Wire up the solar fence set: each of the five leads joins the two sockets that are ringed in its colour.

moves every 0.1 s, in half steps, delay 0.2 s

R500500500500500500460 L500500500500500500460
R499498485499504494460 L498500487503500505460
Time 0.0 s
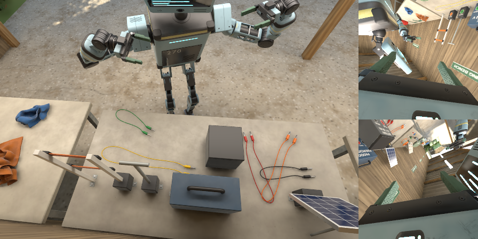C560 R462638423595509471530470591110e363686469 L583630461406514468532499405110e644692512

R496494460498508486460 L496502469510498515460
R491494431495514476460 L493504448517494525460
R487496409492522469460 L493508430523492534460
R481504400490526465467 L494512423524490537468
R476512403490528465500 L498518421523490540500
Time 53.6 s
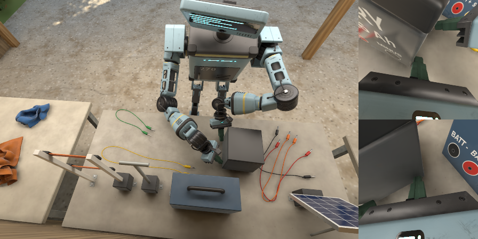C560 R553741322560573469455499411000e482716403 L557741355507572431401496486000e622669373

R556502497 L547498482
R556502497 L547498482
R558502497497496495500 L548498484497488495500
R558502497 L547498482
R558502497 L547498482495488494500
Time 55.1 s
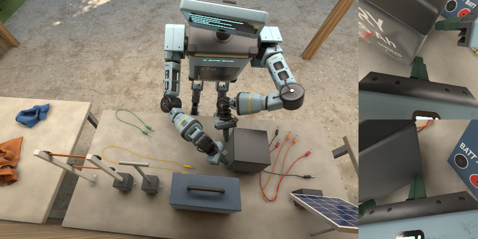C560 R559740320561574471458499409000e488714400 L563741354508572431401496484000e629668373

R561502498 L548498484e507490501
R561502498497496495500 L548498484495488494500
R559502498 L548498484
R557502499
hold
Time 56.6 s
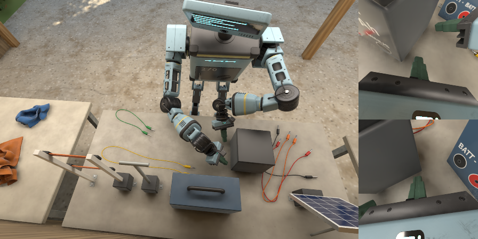C560 R558740320563572472460499409000e485715401 L560740353514570430402498479000e621669373

R476492500502498504531 L499504507509502500531
R449482500504494509500 L498508514520504499500
R422474499506490513500 L500510522528504502500
R407472500508488516500 L498510528533506504500
R396472501507488519500 L499506531535508503500
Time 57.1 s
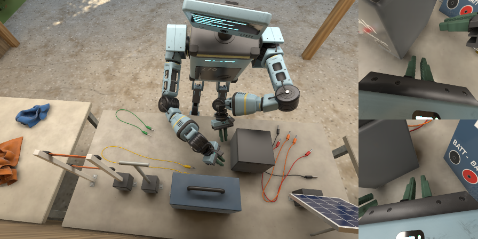C560 R552738320562574474462499408022e482713400 L560741355513575435402499480020e622669373

R395474503507488519500 L500502533536510505500e532494502
R394478502507490519500 L501496535537510507500
R398482500507490519500 L503492534535512508500
R409494499506490517500 L507490534534514510500
R427506499504490513500 L512484534535514512500
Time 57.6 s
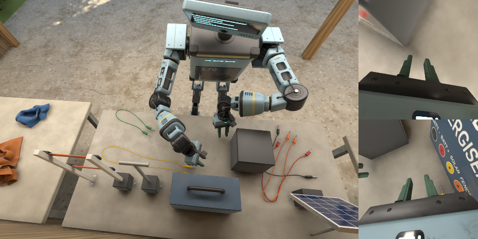C560 R525731320551585485472500404031e470703398 L560742364505592462401501488031e631668373

R455518499502494510500 L518478533533514513500
R481522498502496508500 L524474533528516513500
R495516498 L533470533527520514500
R502506499 L545466529527522516500
L560464529523524516500e591494538
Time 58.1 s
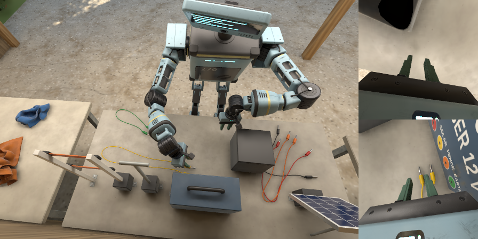C560 R508733320541591492479501402031e466699398 L564737373491599492400491501031e645669376

Re496494500 L576462528518526516500e595492550
L588462527513528514500e597494560
L596466525507528510500e594496568
L602472523503528505500e588496573
L602472520499526503500e579494578
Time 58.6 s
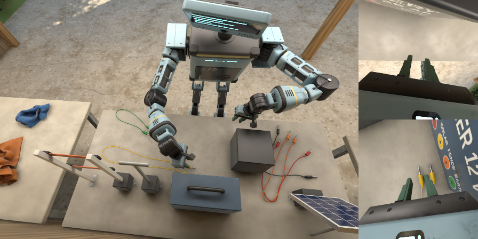C560 R508734320541591492479500402031e466698398 L579728380479597514405477518031e670668388

L603474517494524501500e570494582
L605476512490522498500e563494585
L606472505487518495500
L603466497481516493500
L598458482474512492500
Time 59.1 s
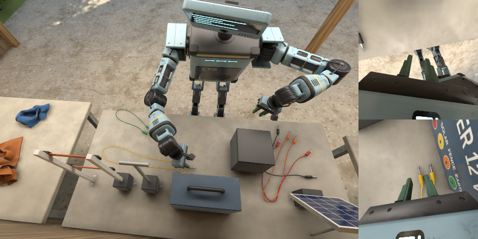C560 R508734320541591492479500402031e466698398 L607720386478596518413473541031e691667411

L591450468468506493500
L576442455465500497500
L561438447465496501500
L543442451470496501500
L530450457474494501500
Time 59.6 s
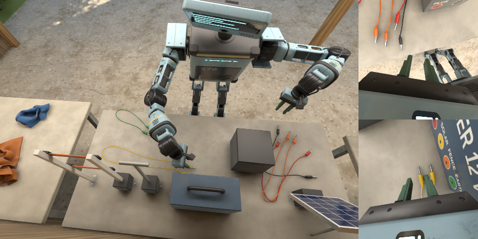C560 R508734320541591492479500402031e466698398 L635707380484598494417490555031e701666434

L518462467481494502500
L510474480488496503500
L506486488492498502500
hold
hold
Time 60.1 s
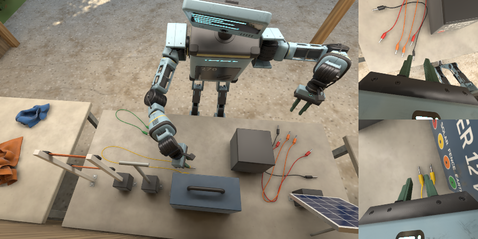C560 R508734320541591492479500402031e466698398 L643695370482595473415499552031e703666439

R495520498
R490540498
R489554496
R491554495498500501500
R496546497
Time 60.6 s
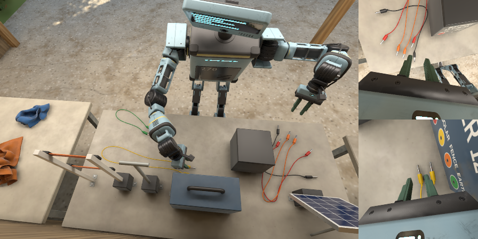C560 R507738320541591492479501402031e466699398 L643694369482594471415500552031e703666440

R500530500
R500516500
hold
R500502500
hold
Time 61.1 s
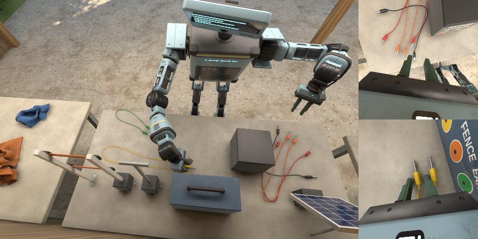C560 R506748319541591491479500402031e468703399 L643694369482594471415500552031e703666440

hold
R500502500500500500469
hold
hold
hold
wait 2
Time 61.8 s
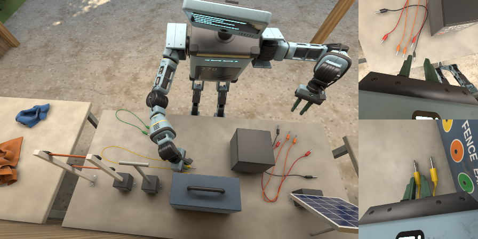C560 R506748320541591491479500402014e468703399 L643694369482594471415500552031e703666440

R500496500
R500486500
R500460500
R502428499
R500430500
R500462500
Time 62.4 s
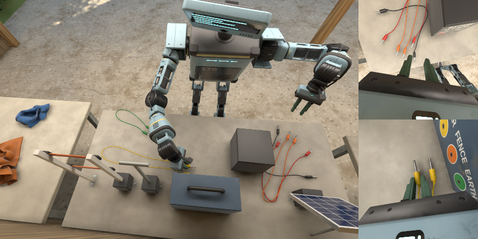C560 R506742319540591491479500402013e467702399 L643694369482594471415500552031e703666440

R500490500
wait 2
R500500500
hold
R502498499500504500500
R506496499500512500500
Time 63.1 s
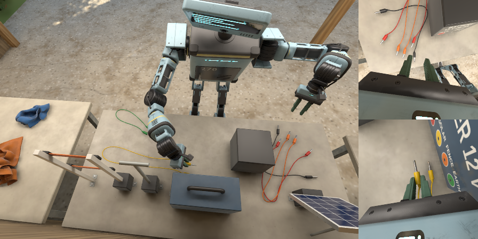C560 R506735319541591491479500402013e466698398 L643694369482594471415500552031e703666440

R511494499500522500500
R518494500500532500500
R522496500500536500500
R522498500500536500500
R521498499500536500500
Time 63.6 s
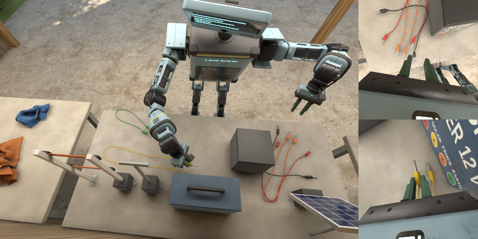C560 R509733319538591485464500407013e465700399 L643694369482594471415500552031e703666440

R522500500502536499500
R524498500502536499500
R523498498500536500500
R523500498500536500500e506508499
R521502499500536500500
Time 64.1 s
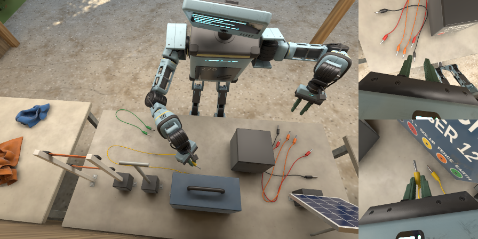C560 R515733319531591473434500425013e466704401 L643694369482594471415500552031e703666440

R521500497500536500500
R522502496500536500500
R522506496500536500500
R522506494500536500500
R518506491500536500500
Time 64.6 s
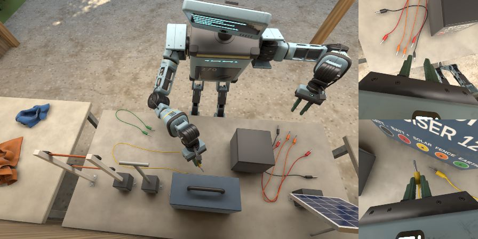C560 R520733318521591464414500449013e470706400 L643694369482594471415500552031e703667439

R516510488500536500500
R514512487500538500500
R509514487500536500500
R505514487500534500500
R503512488500530500500
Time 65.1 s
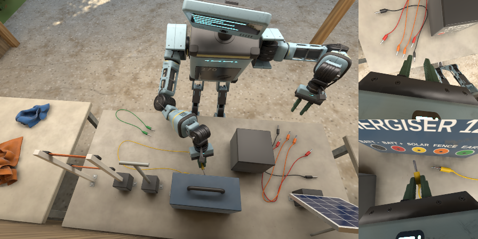C560 R526736316506591459401500485013e479708398 L643694369482594471415500552031e703667439

R502508490498522501500
R501506493498514501500
R498504496500508500500
R499502498
R499500498500502500500
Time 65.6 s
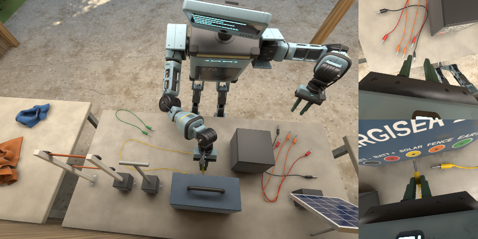C560 R527739313496591458400499509013e485707396 L643694369482594471415500552031e703667439

R500500500
hold
hold
hold
R502500495501500497500
R502500490501502497500
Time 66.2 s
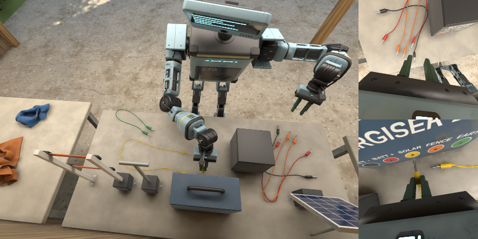C560 R526739312495591458401499511013e486707396 L643694369482594471415500552031e703667439

R500498487
R498498487
R498498487
R498500487
R498500487
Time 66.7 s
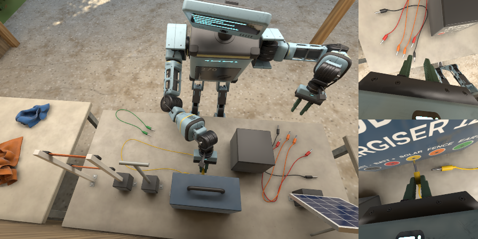C560 R527739310496591459401501512013e488706395 L643694369482594471415500552031e703667439

R498500487
R498500486
R499500483
R498500481
R497500479
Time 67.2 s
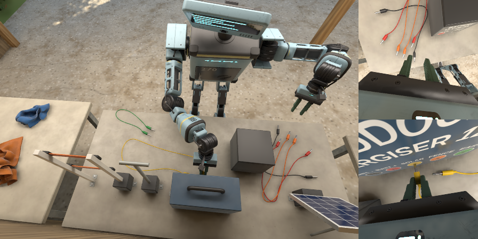C560 R526739306496591459401501512013e490703394 L643694369482594471415500552031e703667439

R498500481
R498500481
R498500481
R499500483
hold
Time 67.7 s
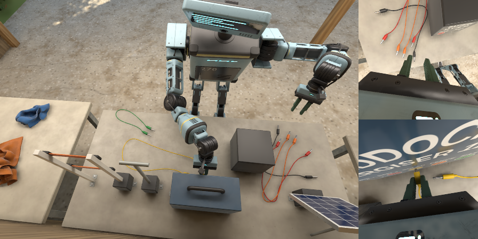C560 R526739304495592460401500512013e493700392 L643694370482594471415500552031e703667439

hold
hold
R498500481
R497500475
R496500473
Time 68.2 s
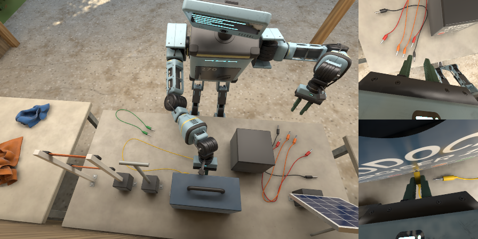C560 R526739303495592460401500512013e493699392 L643694369482594471415500552031e703667439

R495500471
R496500469
R495500471
R498500481
R498500492
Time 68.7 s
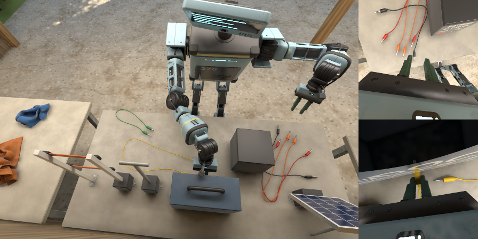C560 R526739302495593462401500512013e496696391 L643694370482594471415500552031e703667439

R499500498
R501498502
R501498502
hold
hold
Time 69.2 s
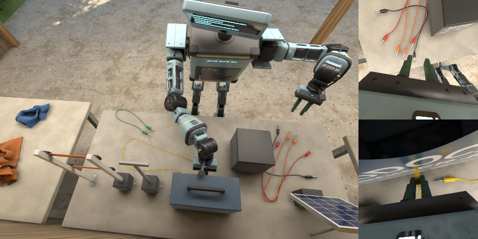C560 R526739302496592460401500512013e493699392 L643694369482594471415500552031e703667439

R501498502498500501520
hold
hold
hold
R501490506
R501468517e480498501
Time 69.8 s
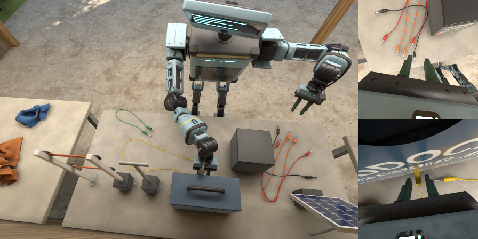C560 R526738302495591459401500512033e493700392 L643694369482594471415500552031e703667439

R489458528500494500500e461502506
R466466536500480500500e436514515
R450484539502470499500
R447496534504466498500
R450504526504464500500
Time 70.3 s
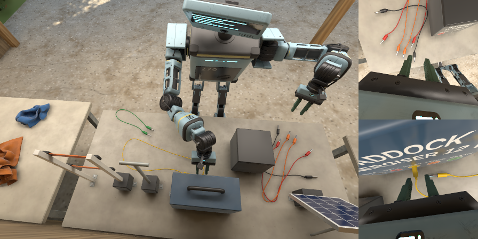C560 R523731308498591459400500505033e485701394 L643694369482594471415500552031e703666440

R452508521503464501500
R452508521503466501500
R451506519503466501500
R451508514503464501500
R452508512503464501500
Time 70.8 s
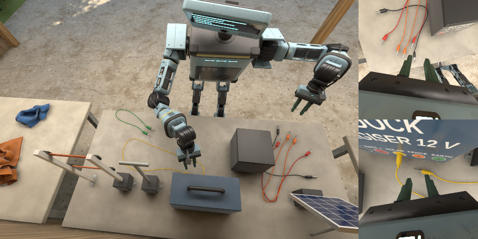C560 R510732314510592462403500475033e468705400 L643694369482594471415500552031e703666440

R453506509503466501500
R454504506503466501500
R454502502503466501500
R454502497501464502500
R461504492501466502500
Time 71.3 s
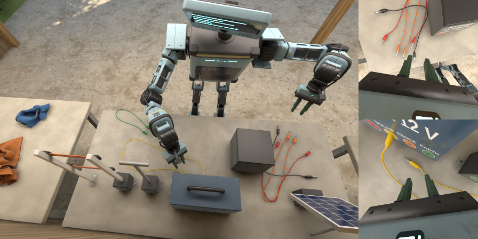C560 R496734318522593470418501442033e459704404 L643694369482594471415500552031e703666440

R468508489501472502500
R480512490501480502500
R490512494501486502500
R498508496501492502500
R499506498500496500500
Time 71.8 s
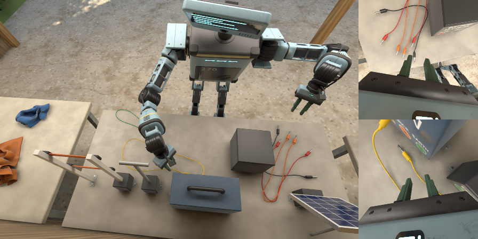C560 R486735316528594478436501423033e458699402 L643694369482594471415500552031e703666439

hold
hold
hold
R500516500499504503500
R500534500499508503500
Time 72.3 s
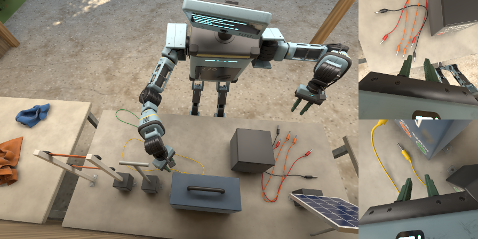C560 R486737316529594480441501419033e459699401 L643694369482594471415500552031e703666439

R500546500501510502500
R502546499500508500500
R500538500500506500500
R500524500
R500512500
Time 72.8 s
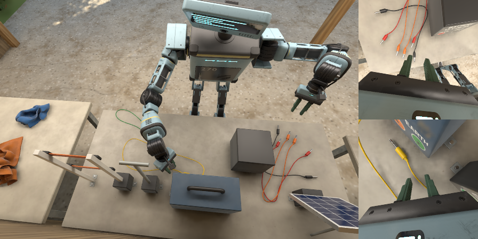C560 R486744315526594478437500423033e459703403 L643694369482594471415500552031e703666439

hold
R500506500
hold
hold
R500506500501500502467
hold
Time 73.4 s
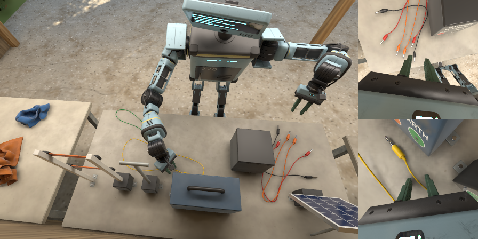C560 R486748316526594478435500424033e460704403 L643694369482594471415500552031e703666440

hold
hold
hold
hold
R499500503
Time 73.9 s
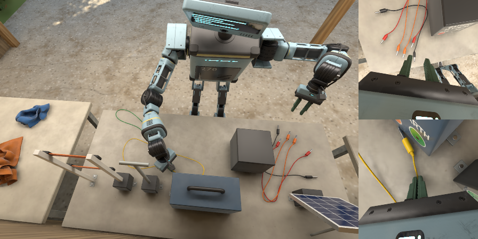C560 R486748316525594478435500424002e460704403 L643694369482594471415500552031e703666440

R499490512
R501476526
R504464540e461502525
R514466558
R533474578
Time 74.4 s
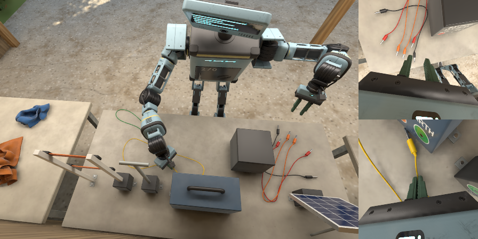C560 R486745320525594478435499424002e457705405 L643694369482594471415500552031e703666439

R548482588
R559488587
R566492584
R568496583
R566500584
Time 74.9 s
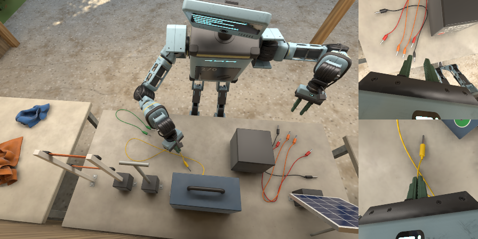C560 R497739341525594477435499424002e447710416 L643694369482594471415500552031e703666439

R564502587
R562506588
R561510586
R561514586
R560518584
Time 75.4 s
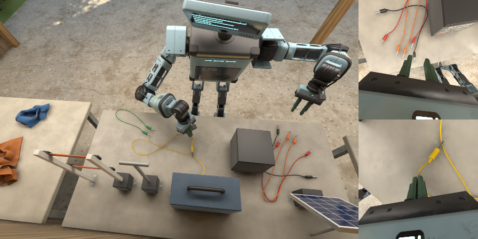C560 R515740365525594478435499424002e447717422 L643694369482594471415500552031e703666439

R555522578
R544526565
R529528546
R517528527
R509522514
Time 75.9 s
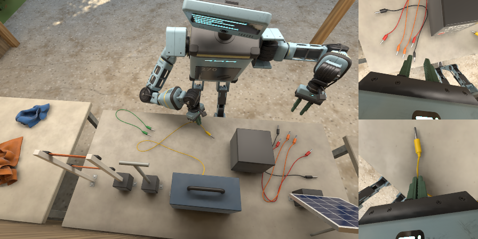C560 R529745385525594478435500424002e451725427 L643694369482594471415500552031e703666439

R503510505
hold
R501508502
hold
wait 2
R502508504500498500529
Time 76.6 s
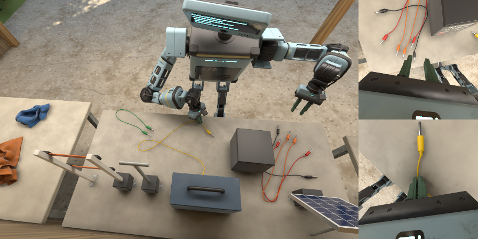C560 R530748388525594477435499424002e452728429 L643694369482594471415500552031e703666439

hold
hold
hold
R507508506504500500500
hold
R502496508
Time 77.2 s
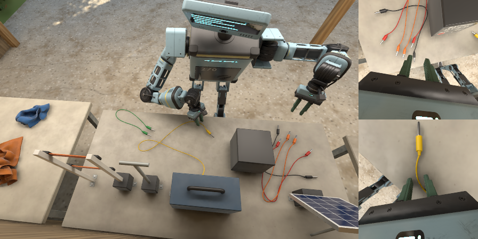C560 R530748387525594476435498424029e452727429 L643694369482594471415500552031e703666439

R495474513
R477448511500502500500e478474491
R451434508500506500500e450444488
R430432507500512500500e425424496
R421436507500516500500e419420512
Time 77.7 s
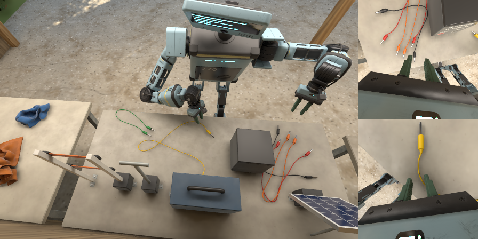C560 R528742390525594478435499424031e450725428 L643694369482594471415500552031e703666440

R418440506500518500500
R417442502500518500500
R414446501500518500500
R414446501500518500500
R414446501500518500500
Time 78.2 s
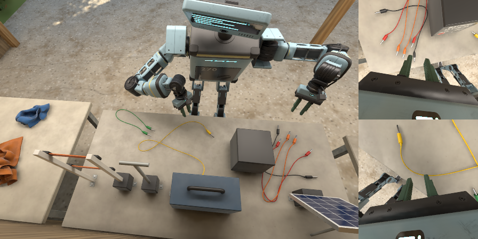C560 R507725391522594474424499435031e431706433 L643694369482594471415500552031e703666439

R412448502500518500500
R412448502500518500500
R412448502500520500500
R413450499500520500500
R413450499501518502500
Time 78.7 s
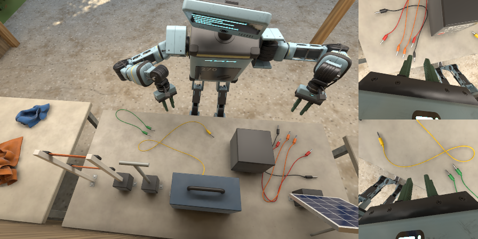C560 R485711391518594470415499447031e417689451 L643694369482594471415500552031e703666439

R419454501500518500500
R429460500500516500500
R445470500500512500500
R461480501500508500500
R476490500
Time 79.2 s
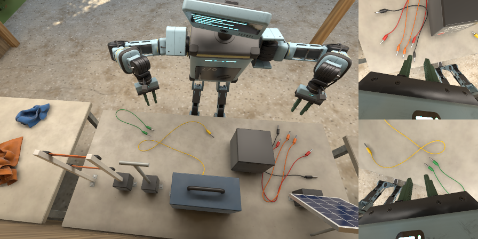C560 R460697391512594468407499464031e412671469 L643694369482594471415500552031e703666439

hold
R497502499
hold
hold
hold
